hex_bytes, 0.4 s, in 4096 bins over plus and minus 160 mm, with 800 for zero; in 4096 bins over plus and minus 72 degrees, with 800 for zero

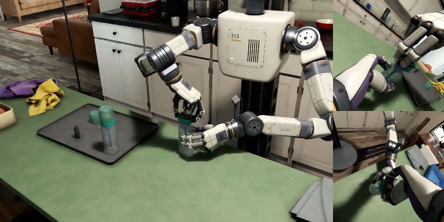R 41 540 974, -15 99 3, 96 15 -22, 45, tips 14 16 124, 24 76 126, 6 76 126, -10 43 56, -22 41 51. L 43 617 971, -85 26 46, 47 0 88, 47, tips 15 -17 124, 24 -78 125, 6 -78 126, -10 -43 56, -22 -41 51. Base. Camera 686, -2 47 88, 100 5 0

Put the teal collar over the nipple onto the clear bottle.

8047FE84972B805801B02800800800800800800800800800800800800800800800800800800800800800ABE800800800800800800800800800800800800800800800800800800
